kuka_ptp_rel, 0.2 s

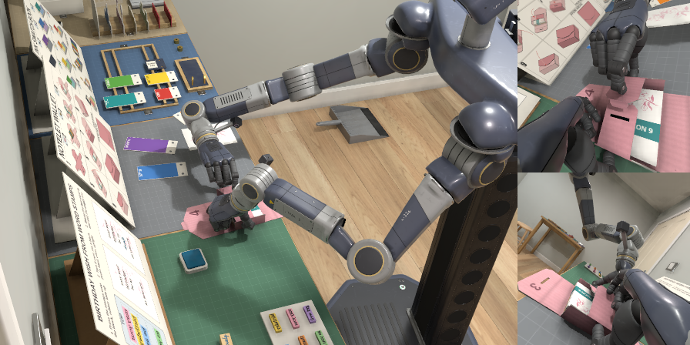R joints 22 59 -61 25 124 -98 -110, 532 -92 838, -15 61 -78, -20 75 63, 34, tips 15 13 109, 15 81 110, 6 43 75, -10 40 66, -21 39 60. L joints 19 53 -68 73 50 -67 16, 537 -4 804, -23 -7 -97, -83 53 16, 32, tips 15 -15 108, 16 -80 109, 6 -43 75, -10 -40 66, -21 -39 60. Torso joints 545. Base. Camera 744 1200 2055, -16 -73 -66, -98 17 5

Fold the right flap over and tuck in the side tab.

R: PTP_REL {A1 2.54, A2 -0.35, A3 -2.83, A4 6.52, A5 -1.91, A6 4.24, A7 3.69}
R: GRIP(33.7)
R: SET_thumb({thumb_x 0.7, thumb_y -0.3, thumb_z -0.9})
L: GRIP(33.6)
